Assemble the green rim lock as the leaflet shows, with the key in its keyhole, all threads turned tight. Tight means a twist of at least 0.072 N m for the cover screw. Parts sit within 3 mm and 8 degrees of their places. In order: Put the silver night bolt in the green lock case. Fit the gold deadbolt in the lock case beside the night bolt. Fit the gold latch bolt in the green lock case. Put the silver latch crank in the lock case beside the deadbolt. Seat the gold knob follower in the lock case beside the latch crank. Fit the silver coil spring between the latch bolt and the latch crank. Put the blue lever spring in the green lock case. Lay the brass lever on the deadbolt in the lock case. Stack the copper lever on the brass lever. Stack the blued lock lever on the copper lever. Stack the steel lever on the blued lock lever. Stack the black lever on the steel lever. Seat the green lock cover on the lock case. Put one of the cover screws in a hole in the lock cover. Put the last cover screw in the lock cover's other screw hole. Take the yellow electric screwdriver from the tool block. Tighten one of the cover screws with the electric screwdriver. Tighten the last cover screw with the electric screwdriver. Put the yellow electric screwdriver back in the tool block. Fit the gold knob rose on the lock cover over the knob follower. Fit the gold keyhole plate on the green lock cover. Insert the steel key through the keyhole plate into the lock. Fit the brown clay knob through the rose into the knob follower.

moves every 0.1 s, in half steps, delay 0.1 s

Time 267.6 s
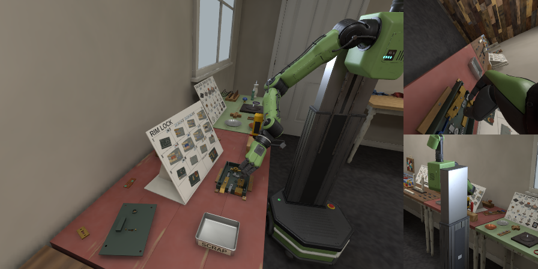C527 R545622402453588510467493406009t515529625i515564625m506544574r490540566e593553486

R502504504
R503508506501500498500
R502510508
R503510506
R503510506501500498500
R503510506
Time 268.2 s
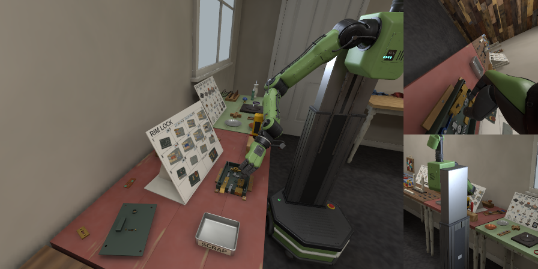C527 R546624403454588510467494406010t515529625i515564625m506544574r490540566e594553486

R502510504
R502510501
R500510500
R500510500500500500500
R500510500
